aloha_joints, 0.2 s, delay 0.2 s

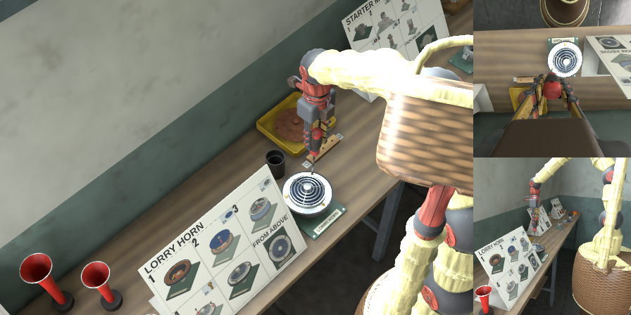R joints -7 7 26 96 0 50 164, 560 68 248, 0 0 -100, -40 92 0, 30. Torso joints 260. Base. Camera -312 505 1552, 56 -14 -82, -34 -94 -7
[-0.126, 0.118, 0.460, 1.678, 0.001, 0.881, 2.858, 0.23, 0.260, 0.000, 0.000, 0.000]

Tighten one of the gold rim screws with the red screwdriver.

[-0.128, 0.109, 0.459, 1.681, -0.004, 0.881, 2.270, 0.00, 0.260, 0.000, 0.000, 0.000]
